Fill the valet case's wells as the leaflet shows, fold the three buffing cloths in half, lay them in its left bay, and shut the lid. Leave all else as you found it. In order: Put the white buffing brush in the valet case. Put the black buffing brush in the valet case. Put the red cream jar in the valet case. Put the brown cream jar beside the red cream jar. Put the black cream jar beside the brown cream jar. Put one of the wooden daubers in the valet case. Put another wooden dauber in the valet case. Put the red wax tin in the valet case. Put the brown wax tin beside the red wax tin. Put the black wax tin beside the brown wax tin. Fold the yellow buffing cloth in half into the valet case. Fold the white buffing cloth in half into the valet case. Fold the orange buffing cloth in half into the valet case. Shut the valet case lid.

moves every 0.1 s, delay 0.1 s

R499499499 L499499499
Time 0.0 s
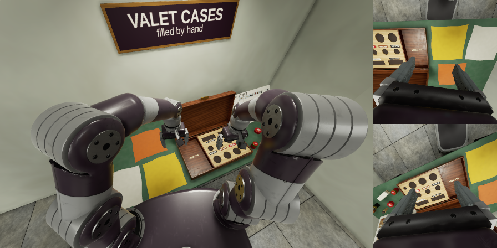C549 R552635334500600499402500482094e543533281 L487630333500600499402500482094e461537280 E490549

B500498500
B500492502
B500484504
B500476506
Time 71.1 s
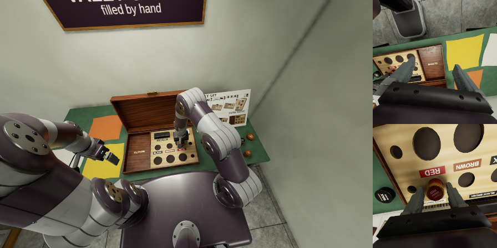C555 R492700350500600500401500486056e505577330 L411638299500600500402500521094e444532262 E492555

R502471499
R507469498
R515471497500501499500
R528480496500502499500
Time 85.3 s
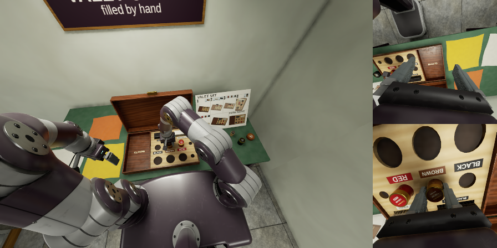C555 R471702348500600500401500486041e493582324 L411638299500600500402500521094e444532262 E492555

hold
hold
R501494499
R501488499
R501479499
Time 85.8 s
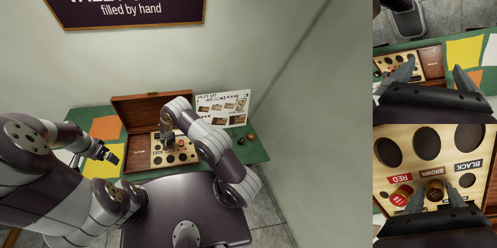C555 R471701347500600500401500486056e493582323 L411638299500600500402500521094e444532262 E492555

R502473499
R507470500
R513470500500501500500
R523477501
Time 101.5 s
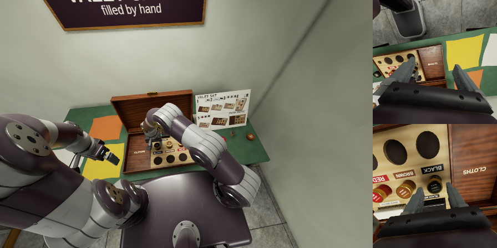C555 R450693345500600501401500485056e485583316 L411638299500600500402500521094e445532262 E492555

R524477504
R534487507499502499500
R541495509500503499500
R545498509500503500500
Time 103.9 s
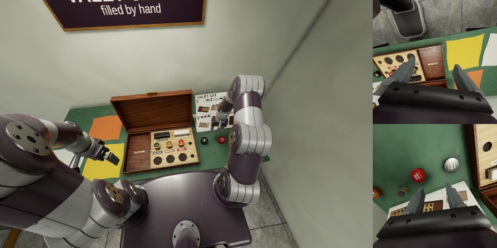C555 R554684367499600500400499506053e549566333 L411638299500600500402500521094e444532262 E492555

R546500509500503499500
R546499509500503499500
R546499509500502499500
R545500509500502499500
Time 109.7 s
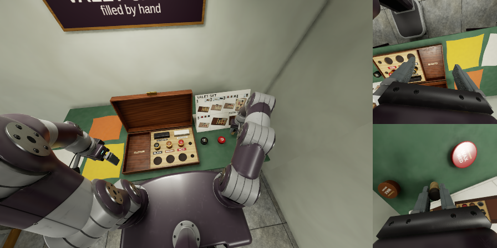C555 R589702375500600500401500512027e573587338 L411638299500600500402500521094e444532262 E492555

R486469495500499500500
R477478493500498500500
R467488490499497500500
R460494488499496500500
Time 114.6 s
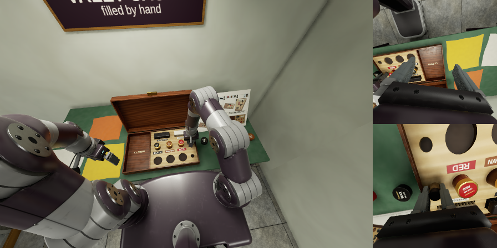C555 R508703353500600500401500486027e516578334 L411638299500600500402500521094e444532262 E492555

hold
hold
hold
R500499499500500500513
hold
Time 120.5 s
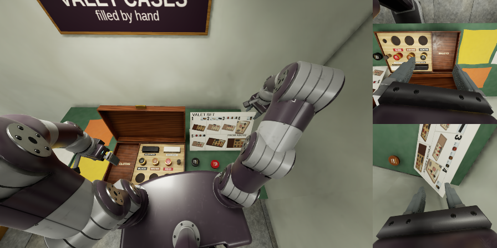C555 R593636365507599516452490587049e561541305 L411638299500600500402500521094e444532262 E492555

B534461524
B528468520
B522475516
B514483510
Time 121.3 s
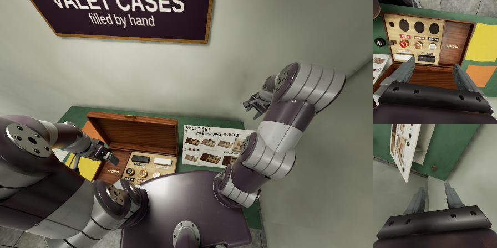C555 R592636364507599515452490587049e560540303 L410638298500600500402500521094e443532261 E492555

hold
hold
hold
hold
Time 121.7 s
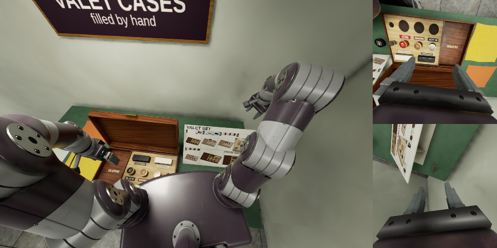C555 R593636365507599516452490587049e561541305 L411638299500600500402500521094e444532262 E492555

hold
R501502502
R505507507499501500500
R508512512499502501500
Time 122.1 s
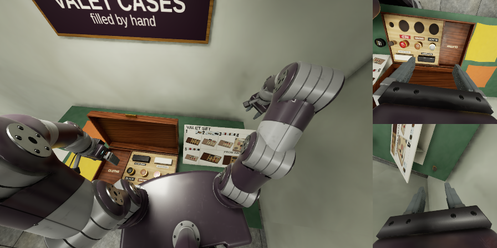C555 R593636365507598516452490587049e562541305 L411638299500600500402500521094e444532262 E492555

R511515516499503501500
R513520519498503501500
R513524519498503501500
R510529516497503502500
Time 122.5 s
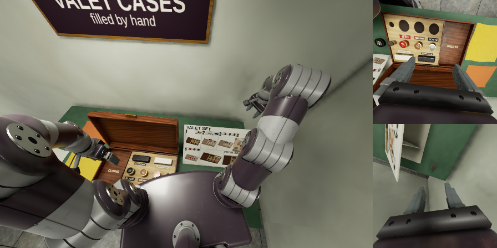C555 R597643372506599513455492589049e566547313 L411638299500600500402500521094e444532262 E492555

R507532511497503502500
R504536505496502502500
R501538501496501502500
R499539499496502502500
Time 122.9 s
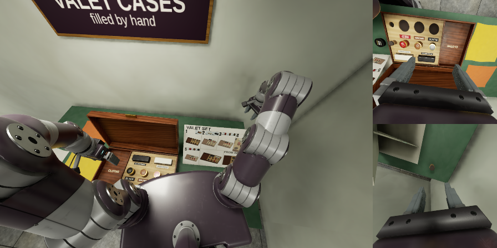C555 R601657377504600507459495591049e572559323 L411638299500600500402500521094e444532262 E492555

R499539498496502502500
R499539498497501502500
R499539498
R500539499
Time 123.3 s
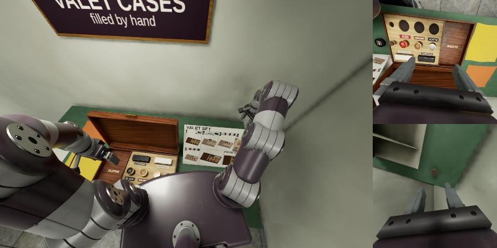C555 R601674377500600500461500592049e575571330 L411638299500600500402500521094e444532262 E492555

R500538499
R499534499500500500500
R500527499
R500520499
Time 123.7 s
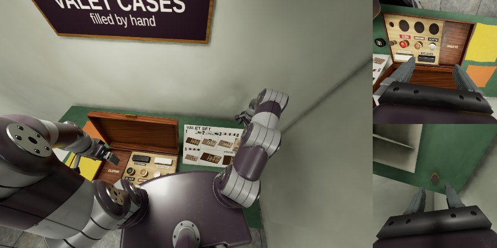C555 R601690377500600500461500592049e578582334 L411638299500600500402500521094e444532262 E492555

R500514499
R499506499
R499501499
hold
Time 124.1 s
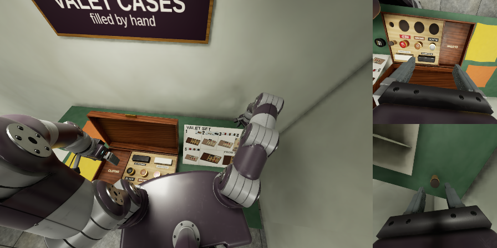C555 R601697376500600500461500592049e578587336 L411638299500600500402500521094e444532262 E492555

hold
R499502499
R499505499
R499509499
R499511499
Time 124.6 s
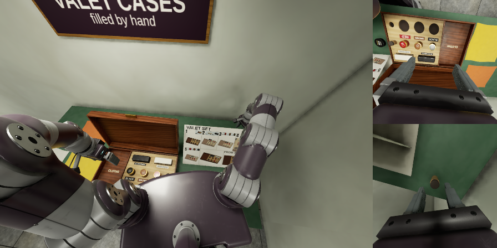C555 R601698377500600500461500592049e579588336 L411638299500600500402500521094e444532262 E492555

R499515499
R499517499
R498517499
R498513499
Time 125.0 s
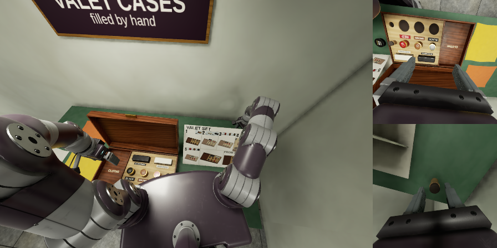C555 R600705377500600500461500592049e579594337 L411638299500600500402500521094e444532262 E492555

R499510499
R499506499
R499503499
hold
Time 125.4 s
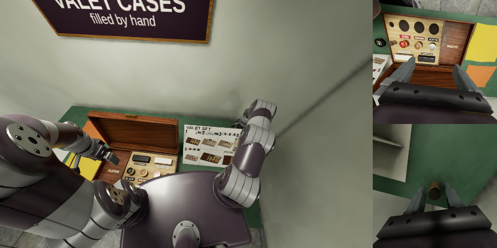C555 R600710377500600500461500592049e579598338 L411638299500600500402500521094e444532262 E492555

R500499499
R500498499501500500496
hold
R500499499500500500496
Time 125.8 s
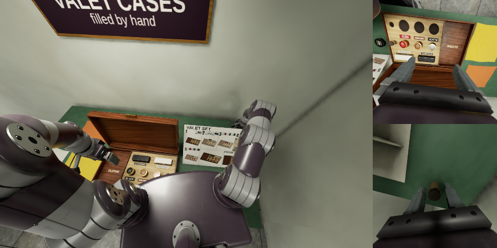C555 R600710377500600500461500592049e579598338 L411638299500600500402500521094e444532262 E492555

R500499499
R499499499500500499496
hold
R499498499500500500496
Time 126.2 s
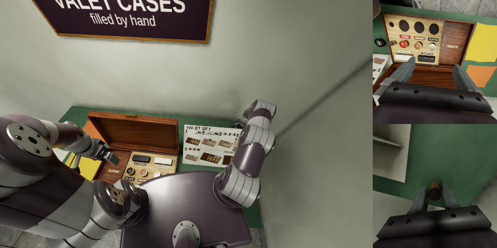C555 R600710377500600500461500592038e579598338 L411638299500600500402500521094e444532262 E492555

hold
R500499499500500500496
hold
R500499499500500500496
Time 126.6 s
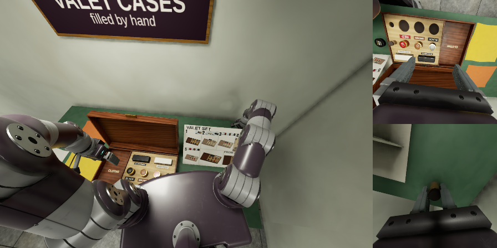C555 R600710377500600500461500592030e579598338 L411638299500600500402500521094e444532262 E492555

hold
R499499499501500500496
R499499499
R500499499500500500500
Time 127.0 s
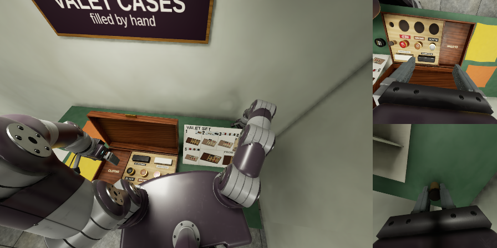C555 R600710377500600501461500592027e579598338 L411638299500600500402500521094e444532262 E492555

hold
hold
hold
R499493499
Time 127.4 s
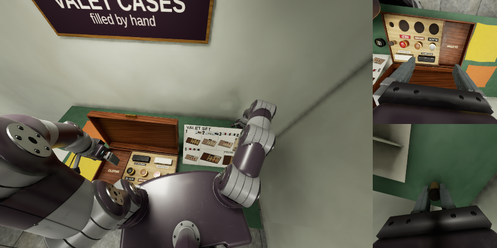C555 R600710377500600500461500592027e579598338 L411638299500600500402500521094e444532262 E492555

R499487499
R499480499
R499475498
R499468498
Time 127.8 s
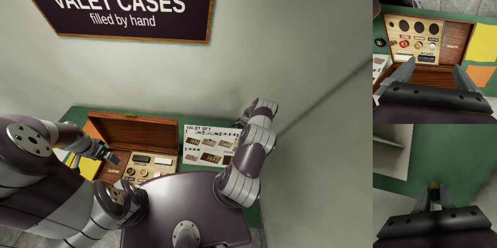C555 R600706376500600501461500592027e579594337 L411638299500600500402500521094e444532262 E492555

R499463498
R500461499
R500460499
R499460499
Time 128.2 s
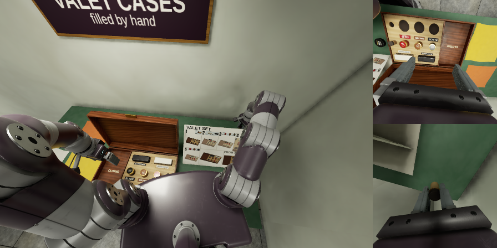C555 R600692376500600501461499592027e577582334 L411638299500600500402500521094e444532262 E492555

R499460498
R499461498501501500500
R500461499502501499500
R500460499504500498500
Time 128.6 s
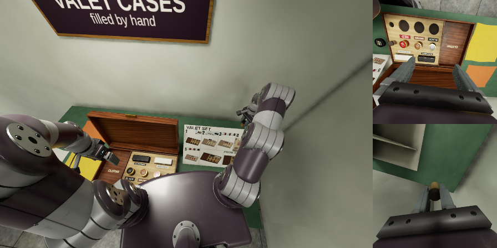C555 R600675376501600502461499592027e575571330 L411638299500600500402500521094e444532262 E492555

R499460499505500497500
R499461498506500497500
R499461497506500497500
R497462495505500497500
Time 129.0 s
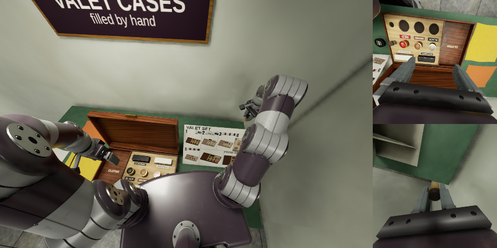C555 R600659376505600509461494592027e571559323 L411638299500600500402500521094e444532262 E492555

R495463492504500498500
R493465488503500498500
R491467485503500499500
R491471485502500499500
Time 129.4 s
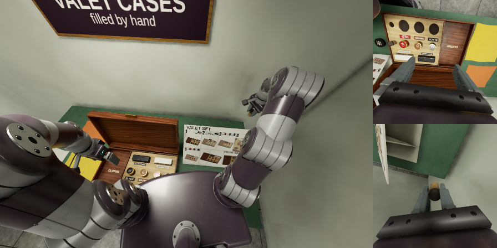C555 R598644373508598516461489591027e566548313 L411638299500600500402500521094e444532262 E492555

R492476486501500499500
R494482489
R495487493501500500500
R497493496
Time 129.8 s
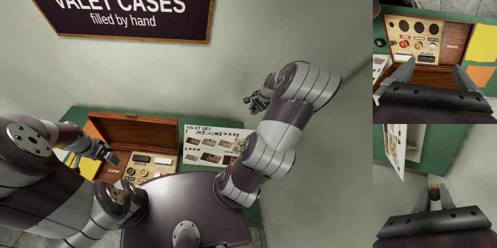C555 R595634368510598518461487591027e561541305 L411638299500600500402500521094e444532262 E492555

hold
hold
hold
hold
hold
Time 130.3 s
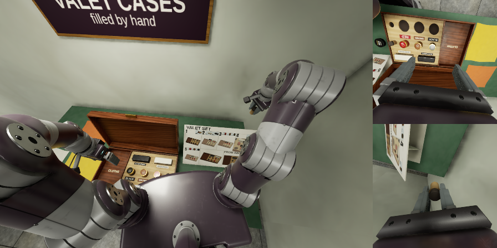C555 R594632367510598519461486591027e560540303 L411638299500600500402500521094e444532262 E492555

B496504497
B489512492
B482521487
B475530482
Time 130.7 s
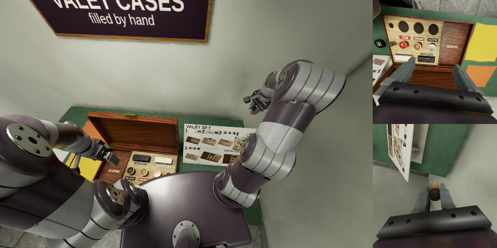C555 R594633367509598518461487591027e560540303 L410638298499600500402500521094e443532261 E492555

B468537477
B463543473
B460547471
B458551469
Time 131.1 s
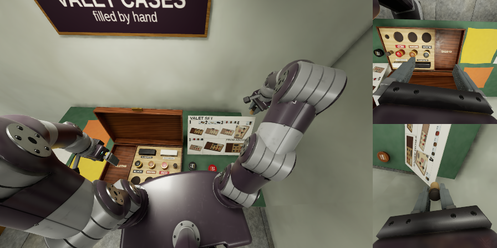C555 R594632367510598519461486591027e561540306 L410638299500600500402500521094e446532264 E492555

B456552468
B456552468
B458550469
B461547471
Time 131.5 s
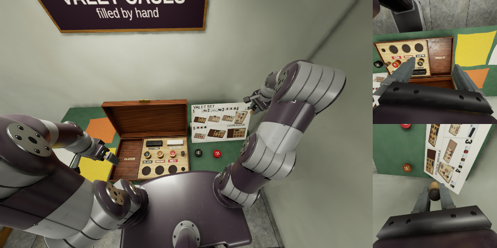C555 R594632367510598519461486591027e562540307 L411638299500600500402500521094e446532265 E492555

B465542474
B470535478
B477527483
B484519488
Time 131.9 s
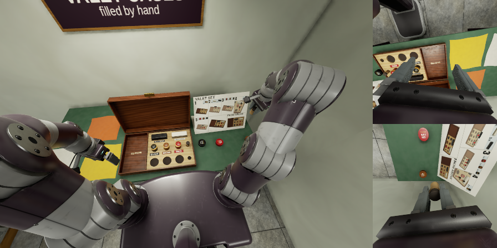C555 R595631368510598519461486591027e562540307 L411638300500600500402500521094e446532264 E492555

B491510493
hold
hold
hold
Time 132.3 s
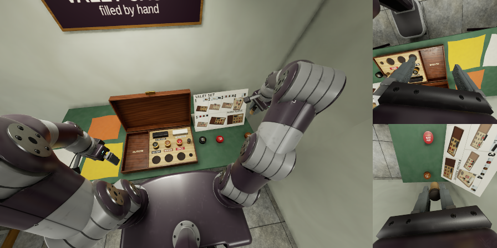C555 R595632368510598519461486591027e561540304 L411638299500600500402500521094e445532263 E492555

hold
hold
hold
hold
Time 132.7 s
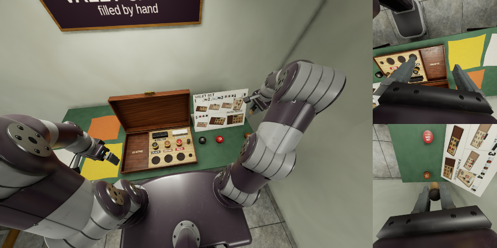C555 R594632367510598519461486591027e560540304 L411638299500600500402500521094e444532262 E492555

hold
hold
R495502497500499500500
R488506494499497500500
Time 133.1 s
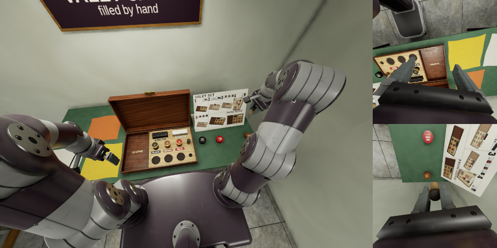C555 R594632367510598519461486591027e560540303 L411638299500600500402500521094e444532262 E492555

R481510491499496500500
R476513489498495500500
R469517487498493501500
R464520485497491501500
